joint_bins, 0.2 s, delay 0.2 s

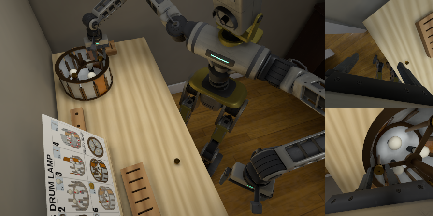R joints 53 118 -75 104 -77 68 113, 211 -577 159, 0 0 -100, 80 -60 0, 35. L joints 123 51 -124 97 -71 81 -134, 460 280 242, 0 -1 -100, 13 -99 1, 110. Torso joints 457. Base. Camera 785 169 969, -50 -30 -81, -56 83 4

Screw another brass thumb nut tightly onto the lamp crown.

131 128 127 128 127 130 44 81 128 128 128 128 128 128 128 255 127 128 128 128
